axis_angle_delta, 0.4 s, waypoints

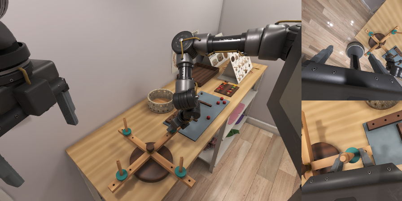R 462 -280 919, 43 -26 -86, -52 -85 0, 47. L 588 236 1352, 0 0 -100, 0 -100 0, 110. Camera 367 357 1552, 25 -78 -58, -96 -28 -5

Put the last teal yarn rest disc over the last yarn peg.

right position: 0.0 0.0 0.0; gripper: 5.8
left position: 0.0 0.0 0.0
